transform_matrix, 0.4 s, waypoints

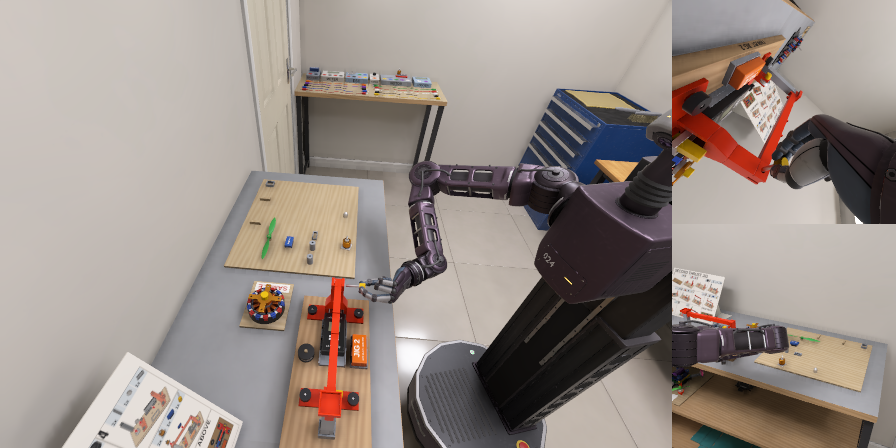R 548 -88 1001, 96 -28 2, 28 96 9, 6, tips 12 29 104, 20 45 105, 6 50 105, -8 37 47, -19 35 42. Base. Camera 728 346 1614, -17 -73 -66, -98 19 4
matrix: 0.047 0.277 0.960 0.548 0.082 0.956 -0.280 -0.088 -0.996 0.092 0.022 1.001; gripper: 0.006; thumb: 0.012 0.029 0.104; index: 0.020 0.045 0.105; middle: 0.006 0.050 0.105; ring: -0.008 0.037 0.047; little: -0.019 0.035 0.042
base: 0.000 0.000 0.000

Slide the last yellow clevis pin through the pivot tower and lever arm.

matrix: 0.043 0.272 0.961 0.544 0.083 0.958 -0.275 -0.087 -0.996 0.091 0.018 1.001; gripper: 0.000; thumb: 0.013 0.039 0.100; index: 0.020 0.044 0.105; middle: 0.005 0.042 0.102; ring: -0.008 0.036 0.047; little: -0.018 0.034 0.043
